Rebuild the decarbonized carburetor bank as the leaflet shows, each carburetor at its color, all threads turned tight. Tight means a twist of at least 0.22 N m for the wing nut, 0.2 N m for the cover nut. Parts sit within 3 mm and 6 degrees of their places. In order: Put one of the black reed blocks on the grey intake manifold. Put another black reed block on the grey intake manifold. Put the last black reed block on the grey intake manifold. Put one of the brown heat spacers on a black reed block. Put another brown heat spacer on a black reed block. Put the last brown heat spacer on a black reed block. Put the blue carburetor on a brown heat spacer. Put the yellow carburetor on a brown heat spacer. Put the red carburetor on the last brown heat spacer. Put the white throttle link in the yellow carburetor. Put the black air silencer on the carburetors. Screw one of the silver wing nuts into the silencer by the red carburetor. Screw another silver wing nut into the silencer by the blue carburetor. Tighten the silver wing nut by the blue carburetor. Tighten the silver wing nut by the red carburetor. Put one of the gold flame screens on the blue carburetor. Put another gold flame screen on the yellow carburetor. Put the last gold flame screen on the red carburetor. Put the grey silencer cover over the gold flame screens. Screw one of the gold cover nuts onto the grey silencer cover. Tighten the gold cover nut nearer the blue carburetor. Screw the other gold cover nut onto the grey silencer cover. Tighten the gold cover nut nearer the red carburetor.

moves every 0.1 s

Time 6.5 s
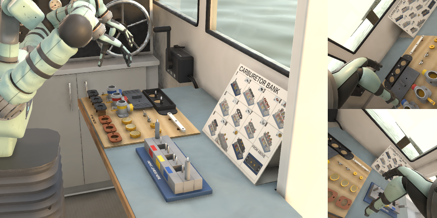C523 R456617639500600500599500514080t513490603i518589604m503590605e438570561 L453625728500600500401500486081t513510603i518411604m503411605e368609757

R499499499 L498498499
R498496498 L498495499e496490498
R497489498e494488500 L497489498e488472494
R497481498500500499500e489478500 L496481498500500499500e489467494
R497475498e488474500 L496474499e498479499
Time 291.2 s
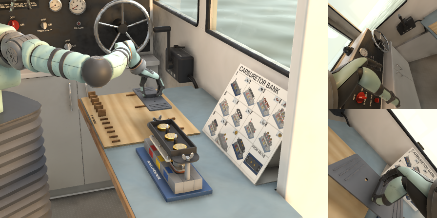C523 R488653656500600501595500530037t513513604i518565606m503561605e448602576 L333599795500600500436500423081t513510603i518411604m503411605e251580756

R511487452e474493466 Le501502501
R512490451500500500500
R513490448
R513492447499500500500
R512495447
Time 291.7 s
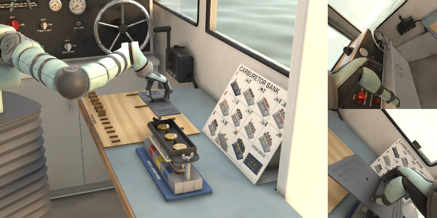C523 R495647630500600501595500531037t513513604i518565606m503561605e432608560 L333599795500600500437500423081t513510603i518411604m503411605e251580756

R512497447
R512498448
R511499449
R511500450
R510500454
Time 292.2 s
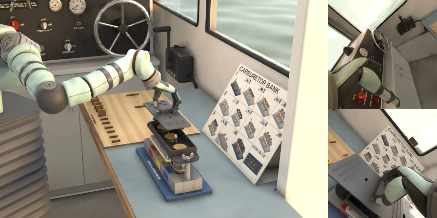C523 R501646601500600501595500531037t513514604i518565606m503561605e420616553 L333599795500600500436500423081t513510603i518411604m503411605e251580756

R509500460499500500500
R507502470
R504505481
R501505489
hold
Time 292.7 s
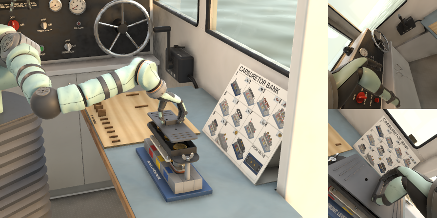C523 R505649587500600500595500531037t513514604i518565606m503561605e417619552 L333599795500600500437500423081t513510603i518411604m503411605e251580756

R499499499t502511499
hold
hold
hold
hold
R499498501
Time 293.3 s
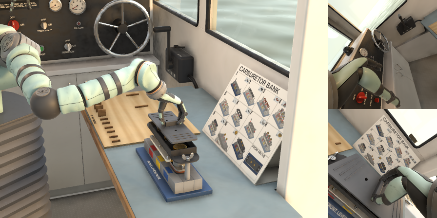C523 R505649586500600500595500531037t513514605i518565606m503561605e417619552 L333599795500600500437500423081t513510603i518411604m503411605e251580756

R498497501
R498497501
hold
hold
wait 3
R500499500499502498500
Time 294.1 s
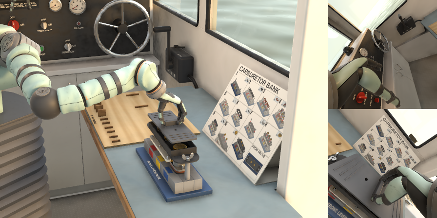C523 R505649587500600499595500531037t513514605i518565606m503561605e417619552 L333599795500600500437500423081t513510603i518411604m503411605e251580756

R500500500498504498500
R500501500499502499500
R499503500
R499504499
R499505499
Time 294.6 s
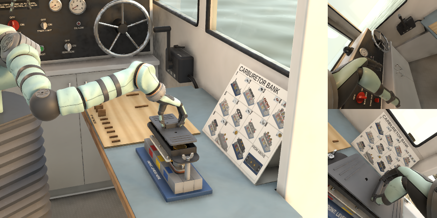C523 R505652587502600498596499528037t513514605i518565606m503561605e416620552 L333599795500600500437500423081t513510603i518411604m503411605e251580756

R499507500
R499508500
R499504500
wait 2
R499498500t501508499i499492499m500499500
Rt500503500i500497500m500499500
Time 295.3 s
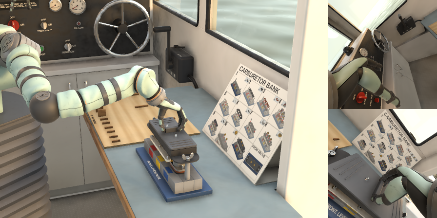C523 R505655587502600498596499529037t513513605i518565606m503561605e416622552 L333599795500600500437500423081t513510603i518411604m503411605e251580756

Rt500499500i500501500m500501500
Rt500499500i500501500m500502500
Rt500498500i500502500m500503500
Rt500498500i500502500m500503500
Rt500495500i500505500m500508500
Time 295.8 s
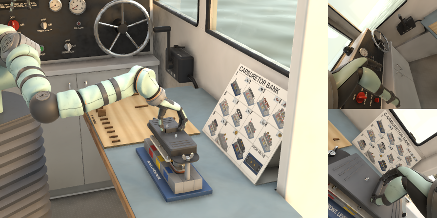C523 R505655587502600498596499528043t513511605i518568606m503565605e416622552 L333599795500600500437500423081t513510603i518411604m503411605e251580756

Rt500495500i500506500m500509500
Ri500504500
hold
hold
hold
R499486500t500505500i500496500m501495500
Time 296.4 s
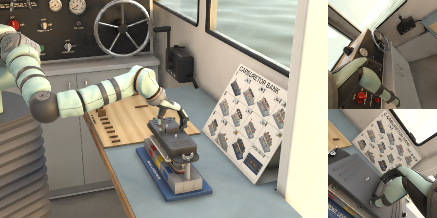C523 R505655587502600498596499528054t513506605i518573606m503573605e416622552 L333599795500600500437500423081t513510603i518411604m503411605e251580756

R498475504500499500500i500491500
R495476520500498500500m500495500
R493483537501497500500t500504500i500496500m500495500
R491495546501496501500t500504500i500498500
R490505550500495501500i500497499m500499499
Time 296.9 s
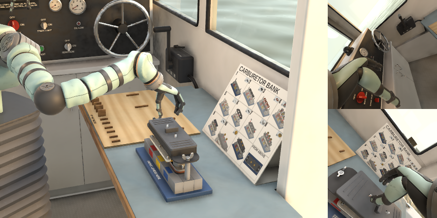C523 R503646601501600499595499533040t513512605i518565606m503565605e420616553 L333599795500600500437500423081t513510603i518411604m503411605e251580756

R491509551500495500500t499501500i500499500m500499500
R491510551501495500500t499501500e520500514
R490513549501495500500
R490517547501496500500t500501500
R492525542501496501500
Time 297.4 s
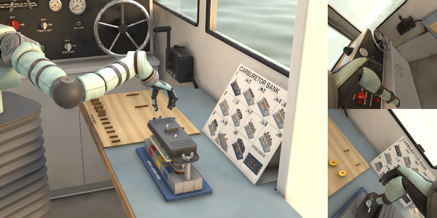C523 R498654629501600498591500541037t512514605i518564606m503564605e432614560 L333599795500600500437500423081t513510603i518411604m503411605e251580756

R493534536502496501500
R493538533502497500500e511525519
R494537532501497500500e509531521
R495533528501497500500
R495528523501498500500
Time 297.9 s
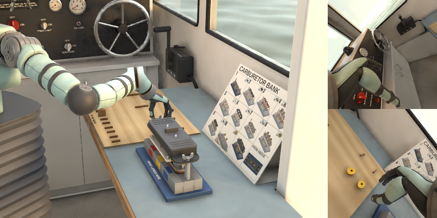C523 R495674647500600500589500546037t513515605i518564606m503564605e439626571 L333599795500600500437500423081t513510603i518411604m503411605e251580756

R496522516501498500500
R497516509
R498508503
hold
R499499499
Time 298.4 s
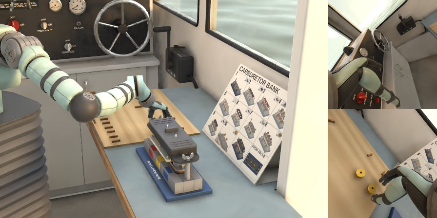C523 R494682652500600500588500547037t513515605i518564606m503564605e439632575 L333599795500600500437500423081t513510603i518411604m503411605e251580756

hold
hold
hold
hold
R500498499
R500498498
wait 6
